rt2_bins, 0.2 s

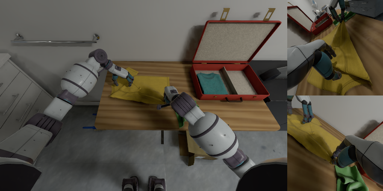R 513 -147 70, 13 0 -99, 99 0 13, 0, tips 21 48 154, 31 65 155, 6 61 154. L 666 148 48, 0 0 -100, -3 100 0, 69, tips 21 -13 154, 30 -103 155, 6 -103 155. Base. Head 0 56. Camera 111 0 728, 56 0 -83, 0 -100 0

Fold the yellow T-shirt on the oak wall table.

0 134 127 129 128 138 126 255 128 128 128 128 128 128 128 128 128 125 125 127 128 128 128 107 128 128 128 128 128 128 128 128 128 128 128 128 128 128
